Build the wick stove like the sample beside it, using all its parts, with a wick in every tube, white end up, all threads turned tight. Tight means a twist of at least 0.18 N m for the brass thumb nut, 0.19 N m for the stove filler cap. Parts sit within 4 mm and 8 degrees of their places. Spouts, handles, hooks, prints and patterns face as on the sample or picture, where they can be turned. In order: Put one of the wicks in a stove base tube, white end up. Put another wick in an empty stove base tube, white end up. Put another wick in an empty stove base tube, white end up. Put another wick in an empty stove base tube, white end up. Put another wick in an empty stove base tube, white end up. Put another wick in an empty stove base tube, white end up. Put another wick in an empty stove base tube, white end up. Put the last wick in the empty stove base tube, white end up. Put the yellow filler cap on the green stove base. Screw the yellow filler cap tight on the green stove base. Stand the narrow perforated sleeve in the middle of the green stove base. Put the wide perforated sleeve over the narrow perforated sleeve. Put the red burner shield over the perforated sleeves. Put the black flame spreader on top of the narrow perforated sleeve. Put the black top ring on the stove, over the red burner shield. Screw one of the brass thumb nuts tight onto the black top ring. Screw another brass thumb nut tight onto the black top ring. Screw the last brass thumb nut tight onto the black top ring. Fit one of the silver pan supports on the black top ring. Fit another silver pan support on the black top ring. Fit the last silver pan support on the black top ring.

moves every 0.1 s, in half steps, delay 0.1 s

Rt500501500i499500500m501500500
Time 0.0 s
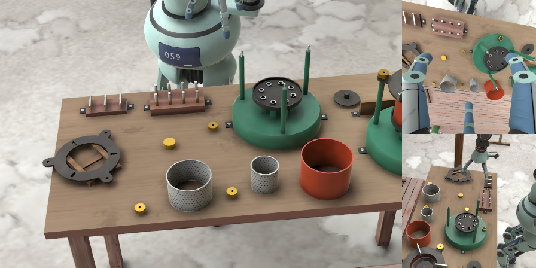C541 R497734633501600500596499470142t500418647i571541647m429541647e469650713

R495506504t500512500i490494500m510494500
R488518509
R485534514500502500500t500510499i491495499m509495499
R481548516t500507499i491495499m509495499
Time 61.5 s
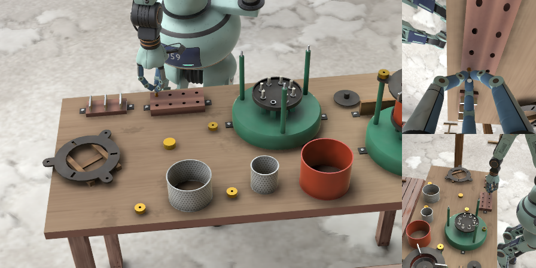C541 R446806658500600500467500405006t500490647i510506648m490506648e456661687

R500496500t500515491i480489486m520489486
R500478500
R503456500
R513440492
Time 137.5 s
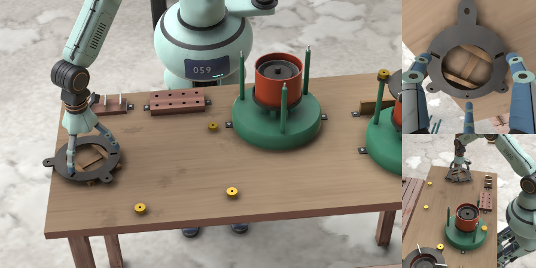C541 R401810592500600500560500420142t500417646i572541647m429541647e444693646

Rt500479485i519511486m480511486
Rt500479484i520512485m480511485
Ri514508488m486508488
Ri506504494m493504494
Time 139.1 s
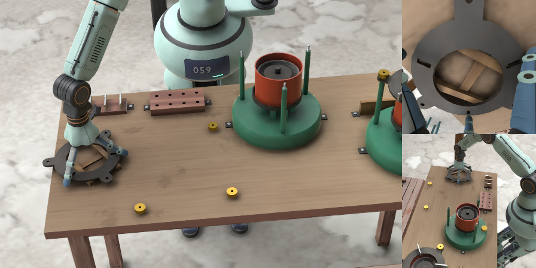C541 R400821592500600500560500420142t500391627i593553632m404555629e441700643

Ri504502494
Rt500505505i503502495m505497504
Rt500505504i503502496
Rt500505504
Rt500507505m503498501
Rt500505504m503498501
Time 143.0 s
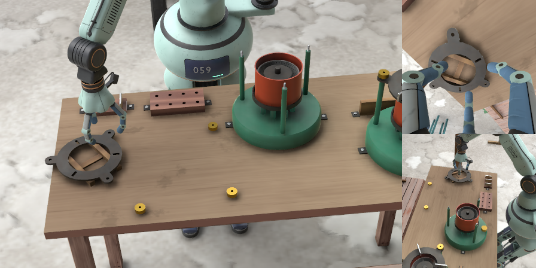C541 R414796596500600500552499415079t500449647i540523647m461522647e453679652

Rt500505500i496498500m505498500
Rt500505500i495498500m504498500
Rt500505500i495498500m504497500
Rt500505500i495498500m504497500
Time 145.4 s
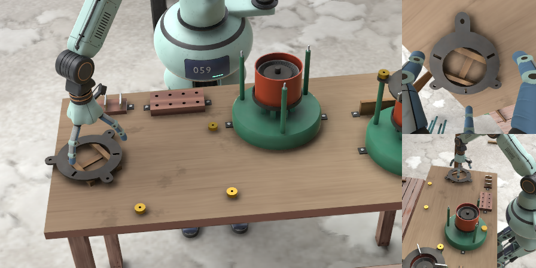C541 R404804594501600500554500416142t500403637i583548638m417548638e446688648

R490526497499498502500t500493493
R494518498
hold
R500500500
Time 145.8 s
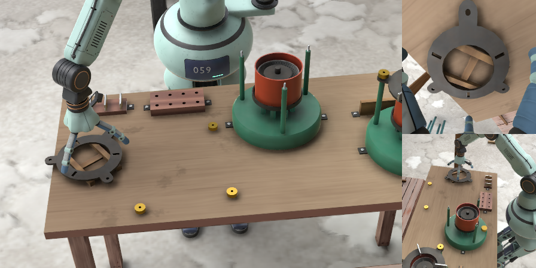C541 R402810593500600500556500417142t500392627i593554631m404555629e444692646

hold
hold
R500518500
R500542500
R498552499
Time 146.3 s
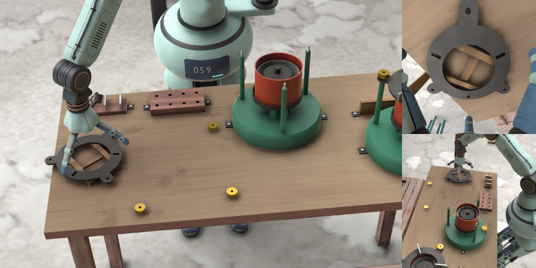C541 R402811593500600500556500417142t500391627i593554630m404555628e444693646

R498548499
R500532500
R500512500500498500500
hold
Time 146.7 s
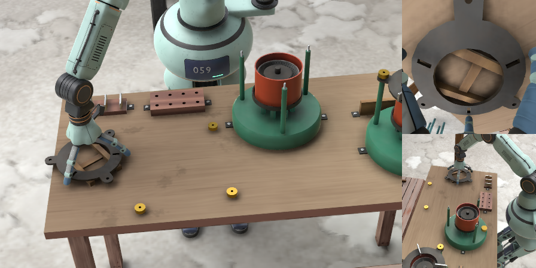C541 R402821593500600500556500417142t500391627i593554630m404555628e442699643

hold
Rt500505505i495497504m505497504
hold
Rt500505504i495497503m505497503
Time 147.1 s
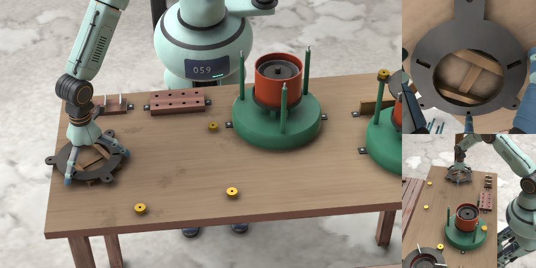C541 R402821593500600500556500417142t500394630i591553632m407554630e442699643

Rt500507506i496498502m505497503
Rt500507505i502501499m505497503
Rt500502501i498499501m502499501
Rt500510505i484491510m513493508
Rt500519509i472484514m525485513
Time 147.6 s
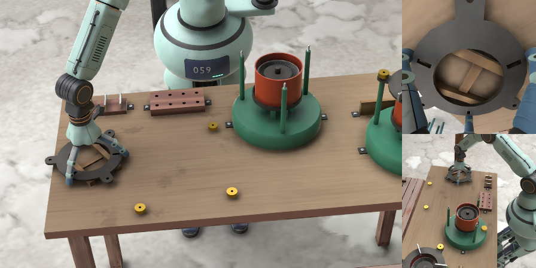C541 R401821593500600500556500417142t500399634i590552633m412551634e442699643

Rt500525511i466480515m533480515
hold
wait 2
R502500501
R502496501
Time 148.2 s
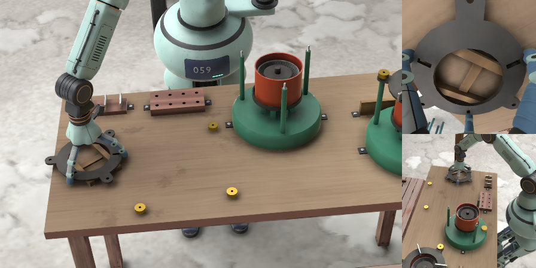C541 R402821593500600500557500418142t500401635i586550635m414550635e442699643

R500490500
R498482499
R498476499m531480513
R500474500
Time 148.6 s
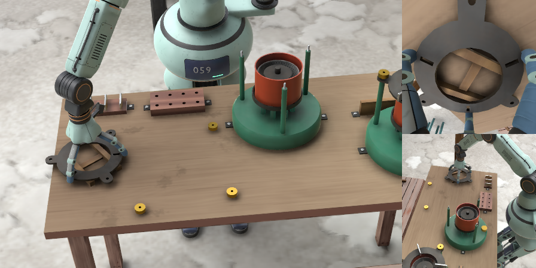C541 R402819593501600500556499417142t500402636i585549636m416549636e442698644

R503488502t500523509i470483510m530482510
Rt500525508i467482507m534482507
Rt500522507i470483505m531485505
R500510503t500519504i473485503m530486503
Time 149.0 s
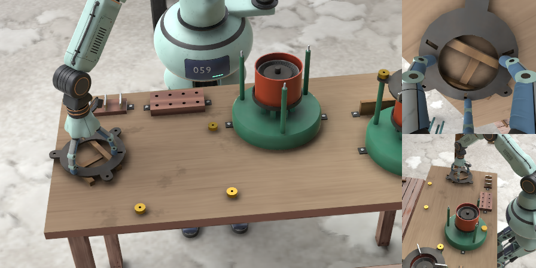C541 R402814593501600499556499417123t500428647i559533648m438533648e443695645

R504514505502500501500t500520500i476487496m532483498
Rt500526495i477487488m534481489
R504504505t500527491i480489487m532482487
R503488502t500529488i481489486m527484484
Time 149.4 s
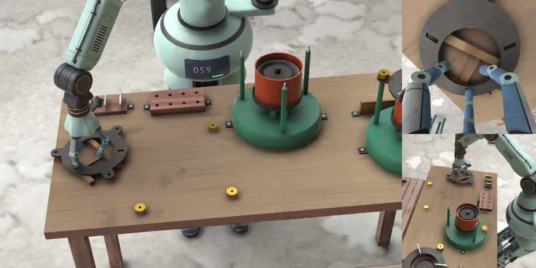C541 R401814592499600498556499417055t500456650i523513647m469518648e444694645

R502472497501502498500t500503500i511506505m492505504
R506472492497502498500
R511474488495504496500
R515478484494504495500
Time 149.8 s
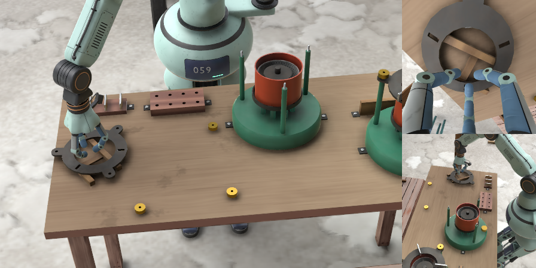C541 R402810592500600498555499417035t500472645i521512644m479512644e444692646

R512488487
R505496494498502499500i501501500
Rm499500500
hold
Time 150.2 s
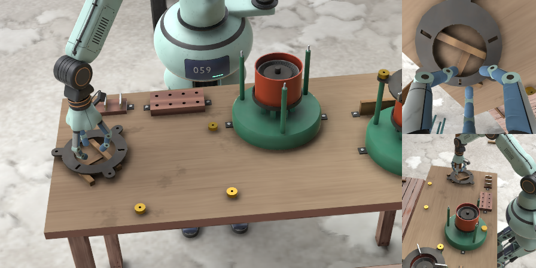C541 R405806589502600496553495416046t500469646i527515647m473516647e446690647

R504500498498500499500t500498500i502501500m497501500
R514500488495502496500
R526502479489504494500
R537504471484506491500
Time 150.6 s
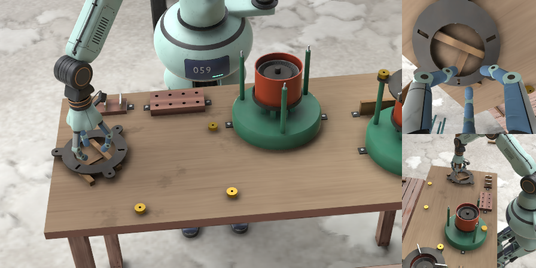C541 R406806588504600494552493415050t500467646i529516647m471516647e446690647

R541506469481506488500
R530516477483506490500
R515524486487504490500
R506516495492502494500
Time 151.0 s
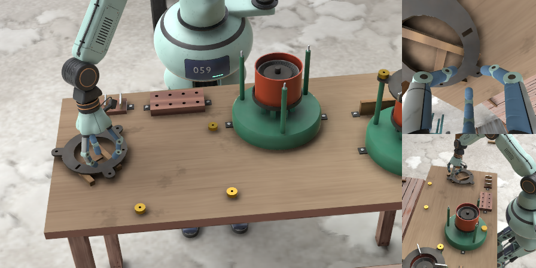C541 R414808582510598481548479415051t500467646i529517647m470517647e447690646

hold
R500500500
hold
R498504499
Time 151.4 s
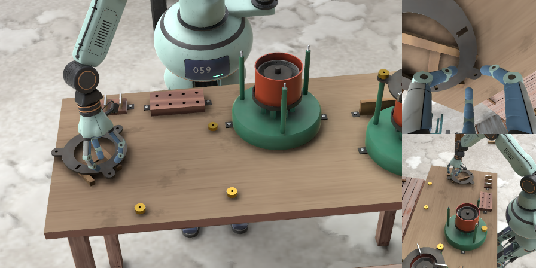C541 R415810581512597478546475415051t500467646i529517647m470517647e446691646

R498514499
R500524500
R500530500
R500526500
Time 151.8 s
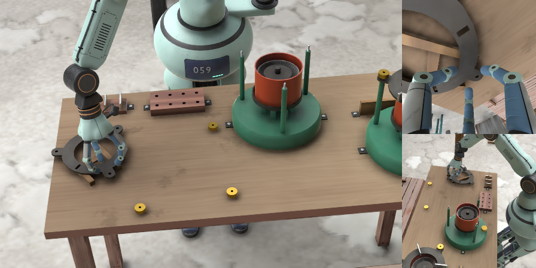C541 R414813581512597478546475415051t500467646i529517647m470517647e446693645

R500516500
hold
hold
Ri499500500m501500500
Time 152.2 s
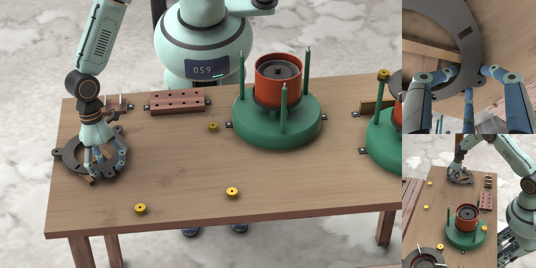C541 R414817581512597478546475415051t500467646i529517647m470517647e445695644

Rt500504500i496498500m505498500
hold
Rt500504500i496497500m504497500
Rt500499500i496497500m504497500
Rt500499500i496497500m504497500
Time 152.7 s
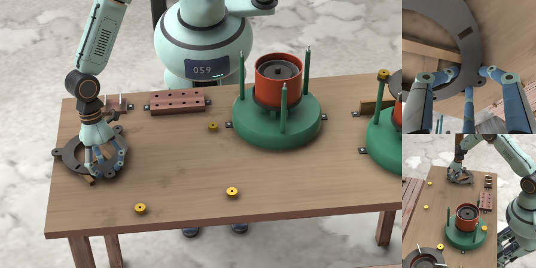C541 R414817581512597478546475415043t500470646i525515647m475515647e445695644

Rt500501500i499500500m501500500
Rt500514495i484491492m516491492
Rt500526489i471483481m529483481
Rt500532483i464478472m536478472
Ri465479474m535479474
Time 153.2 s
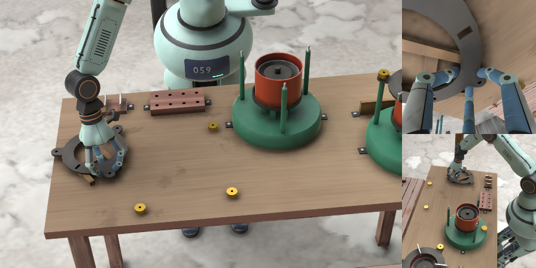C541 R414817581512597478546475415035t500472646i521513645m479512645e445695644

Rt500530484i466480475
Rm534480475
hold
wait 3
R499496502
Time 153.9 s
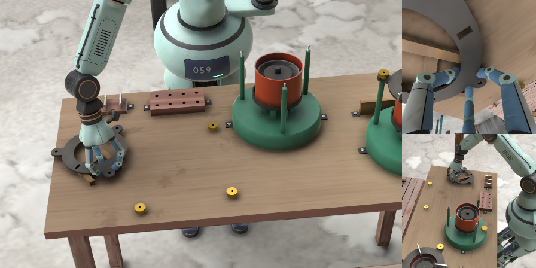C541 R414817581512597477546474415033t500473645i520512645m480512645e445695644

hold
hold
R502496501
R502492501
R500490500
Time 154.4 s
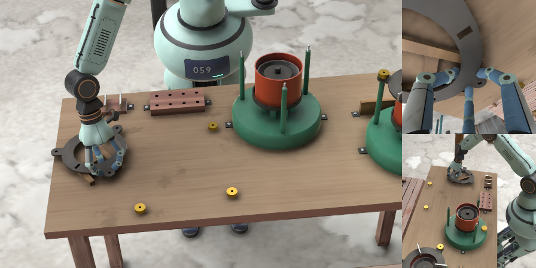C541 R414817581512597477546474415033t500473645i520512645m480512645e445695644

R499486502
R499480502
R499476502
R500474500503500502500
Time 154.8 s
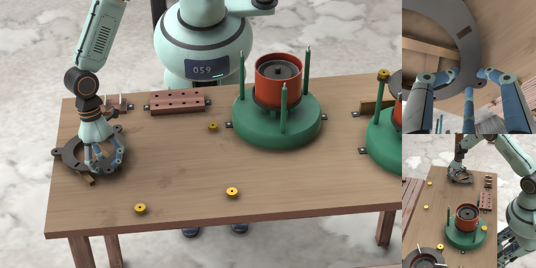C541 R414814581513597477546474415034t500472646i520512644m480512645e445693645

R502482501t500531483i466481476m534481476
hold
hold
hold
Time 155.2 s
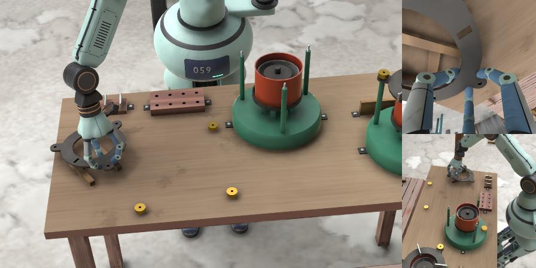C541 R414811581512597477546474415034t500472646i520512644m480512645e446691646

R499496502504500501500
R500492500
R503470502503502502500
R510446503503506502500
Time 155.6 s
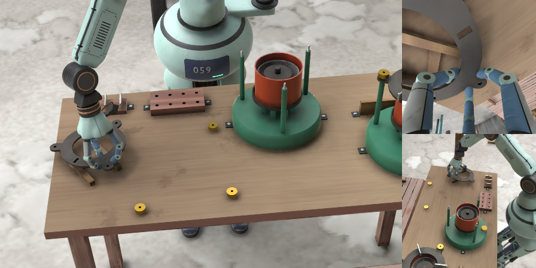C541 R414811581512597478546475415034t500472646i520512644m480512645e446691646

R527426508503506502500
R543418513504506501500
R559420515504508501500
R571428516506508502500
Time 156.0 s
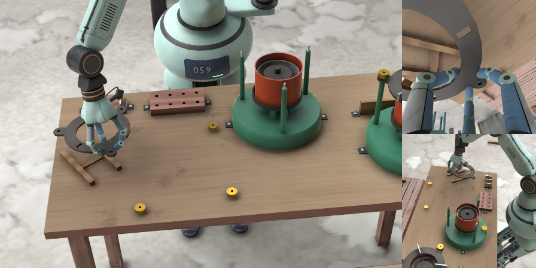C541 R420797582511597478542475413034t500472646i520512644m480512645e452681651

R578440519506508502500
R584450521504508501500
R587454521504508501500i467481477
R592456521504508501500
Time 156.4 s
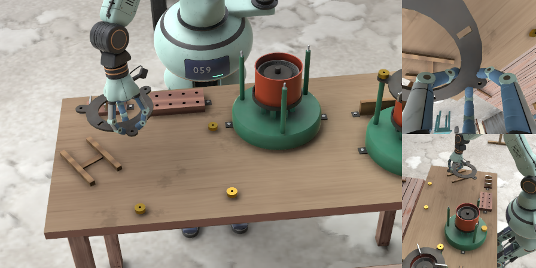C541 R437783586509597479537477410034t500472646i520512644m480512645e464668660

R592458521504508501500
R590460520504508501500
R590460520504506501500
R592460521504506501500
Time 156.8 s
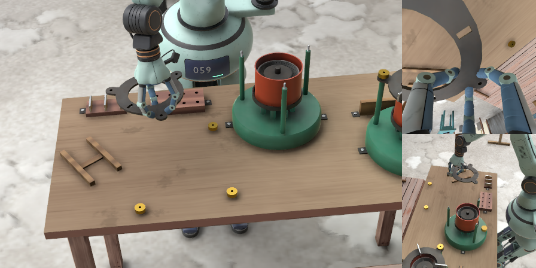C541 R457775590507597479531478408034t500472646i520512644m480512645e476660669

R592460521504508501500
R589460522504508501500
R589460522504508501500
R589460522504508501500
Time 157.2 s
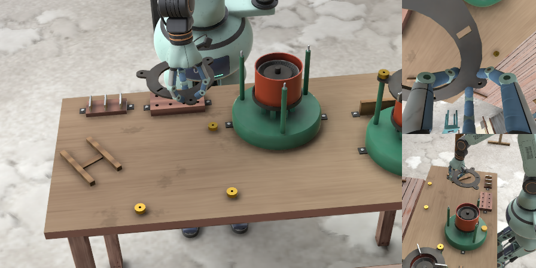C541 R477766595505598479526479406034t500472646i520512644m480512645e483655679

R590460520503508500500
R592458521504508498500
R590460520506508499500
R590460520504508501500t500532482i467481478m534481477
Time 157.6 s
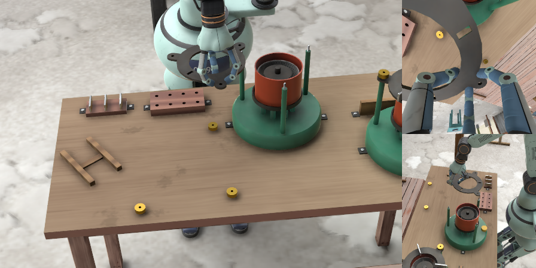C541 R498758599504598479520479404034t500472646i520512644m480512645e488652687

R590460520503508500500
R592464521503508500500
R590474520504508501500
R591486519504508501500
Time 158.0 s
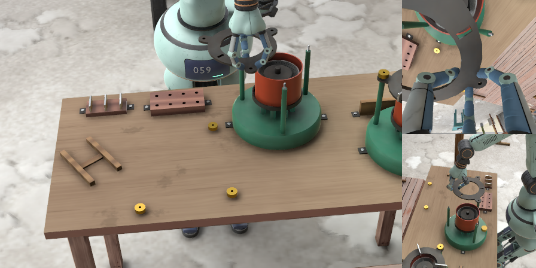C541 R518750604502598480514480403034t500473645i521512644m480512645e490651691

R586512519503508500500
R571538516504508498500
R544552511504506498500
R518552503
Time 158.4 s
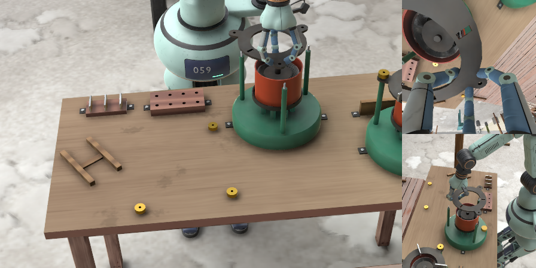C541 R536753608501598481508481402034t500473645i521512645m480512645e495652687

R503534502503502500500
hold
hold
hold
